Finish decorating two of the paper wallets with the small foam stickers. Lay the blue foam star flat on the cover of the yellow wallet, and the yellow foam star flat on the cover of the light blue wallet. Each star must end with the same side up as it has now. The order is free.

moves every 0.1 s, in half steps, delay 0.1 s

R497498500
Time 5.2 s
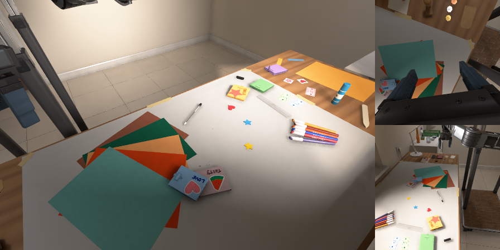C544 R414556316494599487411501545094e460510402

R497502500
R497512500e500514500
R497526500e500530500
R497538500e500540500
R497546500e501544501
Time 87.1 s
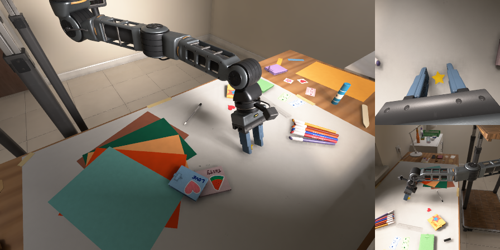C544 R552611337524590464417500445042e472558419

R500496500
hold
hold
R494496500
R494498500500500500486
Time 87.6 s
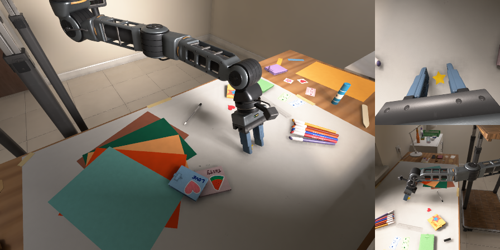C544 R552611337524590464417500444042e472558419

R497500500
R497502500
hold
hold
R497500500500500500500
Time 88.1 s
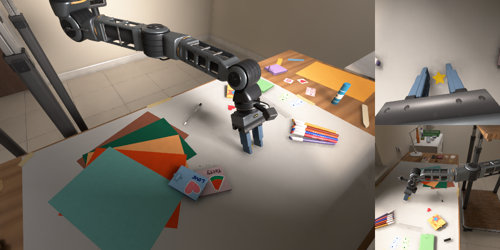C544 R552611337524590464417500445032e472558419

R502500504501500499500
R503500506501500499500
R505500507503500497496
R506500508
R506500511
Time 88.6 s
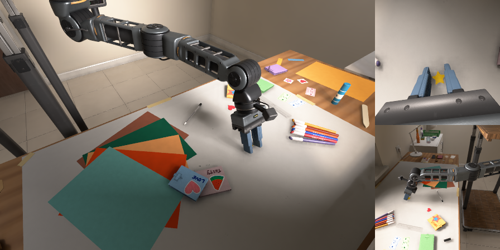C544 R552611337524590465416501445031e472558419

hold
hold
R509500514504498496500
R511500515
R514500518505498494500
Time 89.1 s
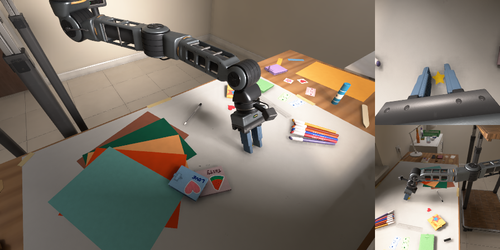C544 R552611337525590464416501445031e473558420

R515500519
hold
hold
R518500522
R520500523
R523500526
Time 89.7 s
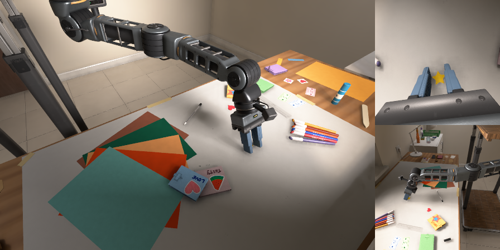C544 R552611337524590464416501445031e472558420

R524502527
hold
hold
R526500528505496491500
R529500531
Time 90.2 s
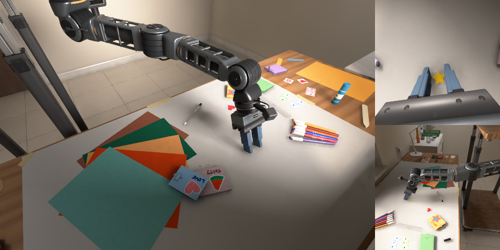C544 R552611337524590464416500446032e472558420

R530502532
R533502532508496491500
hold
R533500532507496490506
hold
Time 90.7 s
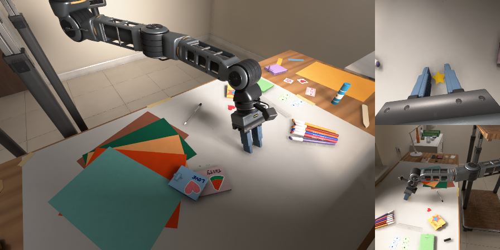C544 R552611337523590464416500446032e472558419

hold
hold
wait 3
R533500532507494490500
R533500532507492490500
R534500534
